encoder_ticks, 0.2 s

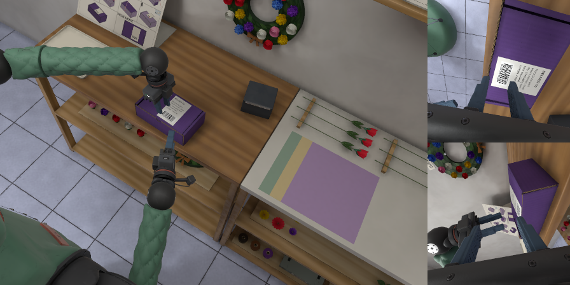R joints -13 3 -19 129 9 -29 80, 624 -28 933, 92 40 -5, -5 -3 -100, 60. L joints 61 36 -70 106 72 -92 149, 726 69 936, -1 -14 -99, 99 -11 0, 32. Torso joints 747. Base. Camera 83 -366 1987, 49 17 -85, 47 -88 10
1904,2080,1834,3516,2149,1716,2961,60,2746,2455,1253,3259,2869,1006,3741,32,747,0,0,2048

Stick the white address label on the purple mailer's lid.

1904,2080,1835,3516,2148,1714,2961,60,2754,2509,1263,3300,2899,1002,3733,44,746,0,0,2048
